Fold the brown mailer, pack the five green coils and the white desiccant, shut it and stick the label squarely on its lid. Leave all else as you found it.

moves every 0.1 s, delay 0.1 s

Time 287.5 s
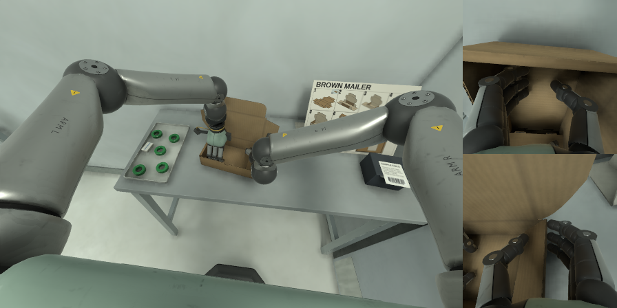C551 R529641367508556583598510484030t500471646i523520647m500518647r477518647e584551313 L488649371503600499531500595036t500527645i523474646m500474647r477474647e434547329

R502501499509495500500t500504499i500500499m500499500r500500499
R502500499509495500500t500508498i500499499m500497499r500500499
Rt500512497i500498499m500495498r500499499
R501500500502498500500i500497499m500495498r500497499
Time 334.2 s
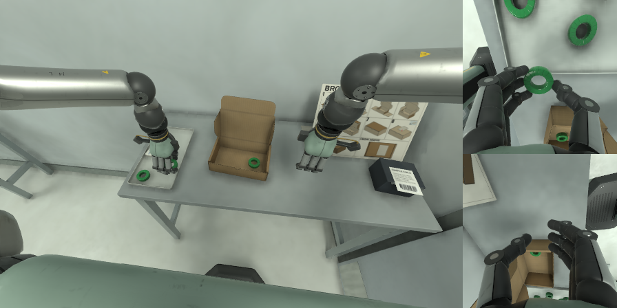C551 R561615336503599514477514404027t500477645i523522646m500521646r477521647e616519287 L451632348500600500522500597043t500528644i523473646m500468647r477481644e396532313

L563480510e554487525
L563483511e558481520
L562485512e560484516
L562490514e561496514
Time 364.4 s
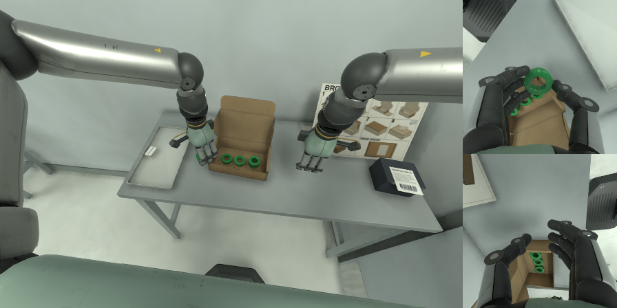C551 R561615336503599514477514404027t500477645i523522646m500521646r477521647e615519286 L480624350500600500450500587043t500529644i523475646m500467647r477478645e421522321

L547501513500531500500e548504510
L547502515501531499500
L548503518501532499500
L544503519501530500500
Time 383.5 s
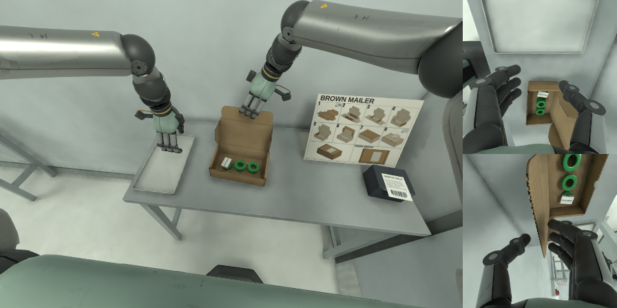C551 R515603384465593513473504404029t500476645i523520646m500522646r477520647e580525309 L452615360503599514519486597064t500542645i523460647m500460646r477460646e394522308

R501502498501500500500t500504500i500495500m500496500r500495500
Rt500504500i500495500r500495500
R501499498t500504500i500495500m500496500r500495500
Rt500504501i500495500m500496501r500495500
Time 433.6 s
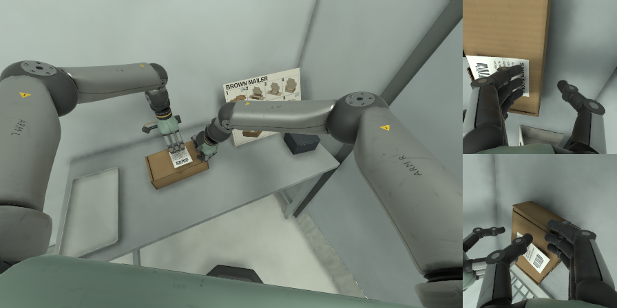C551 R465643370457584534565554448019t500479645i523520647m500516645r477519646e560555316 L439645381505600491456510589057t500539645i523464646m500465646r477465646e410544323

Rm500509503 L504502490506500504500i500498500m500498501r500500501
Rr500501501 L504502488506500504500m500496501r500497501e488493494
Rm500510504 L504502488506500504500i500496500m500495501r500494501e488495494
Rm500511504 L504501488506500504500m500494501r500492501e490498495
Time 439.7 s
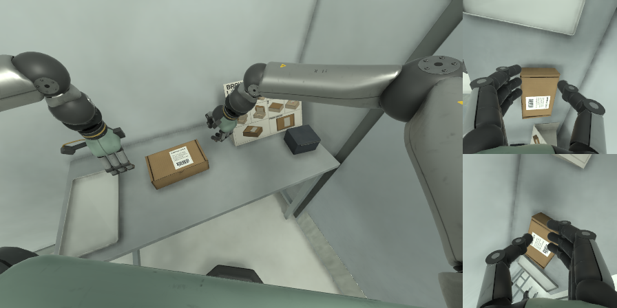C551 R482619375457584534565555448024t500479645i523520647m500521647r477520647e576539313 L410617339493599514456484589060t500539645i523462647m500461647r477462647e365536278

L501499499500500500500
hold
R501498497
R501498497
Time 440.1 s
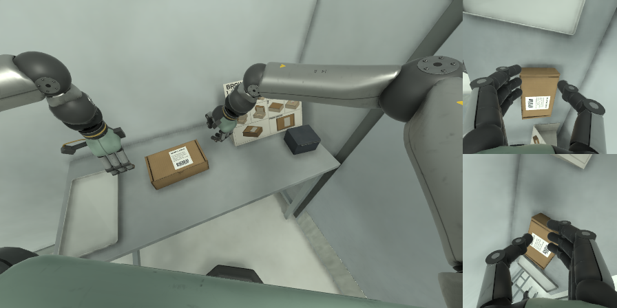C551 R482619375457584534565555448024t500479645i523520647m500521647r477520647e576539313 L410617339493599514456484589060t500539645i523462647m500461647r477462647e365536278

hold
hold
R501499498
hold
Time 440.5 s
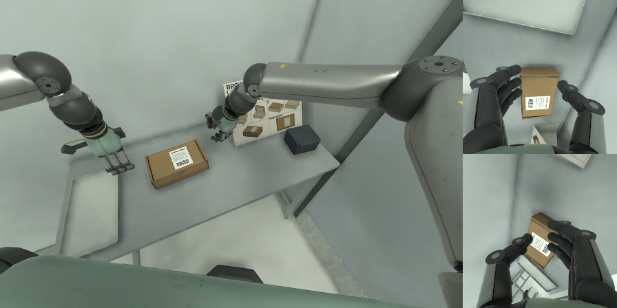C551 R482619375457584534565555448024t500479645i523520647m500521647r477520647e576538313 L410617339493599514456484589060t500539645i523462647m500461647r477462647e365536278

L501499498
hold
hold
hold
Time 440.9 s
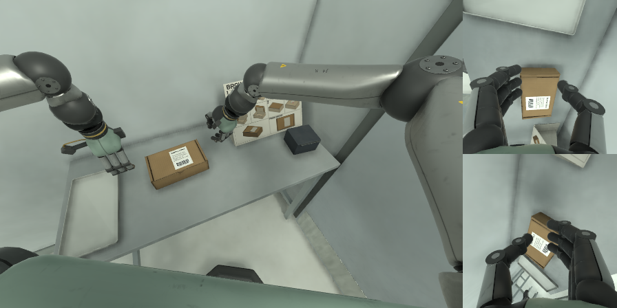C551 R482619374457584534565555448024t500479645i523520647m500521647r477520647e576538313 L410617339493599514456484589060t500539645i523462647m500461647r477462647e365536278

hold
hold
hold
hold
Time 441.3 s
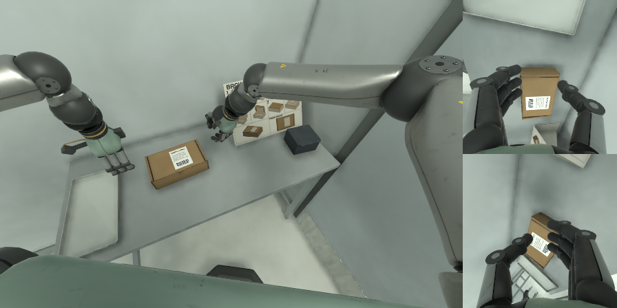C551 R482619374457584534565555448024t500479645i523520647m500521647r477520647e576538313 L410617339493599514456484589060t500539645i523462647m500461647r477462647e365536278

hold
hold
hold
hold
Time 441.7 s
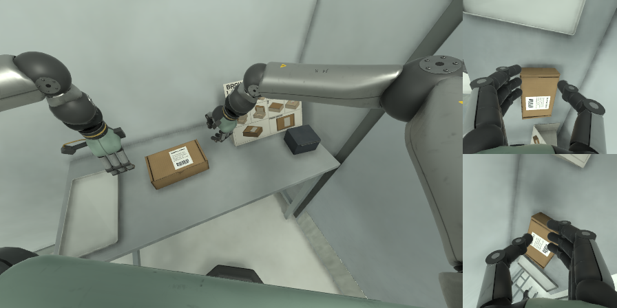C551 R482619374457584534565555448024t500479645i523520647m500521647r477520647e576538313 L410617339493599514456484589060t500539645i523462647m500461647r477462647e365536278

done
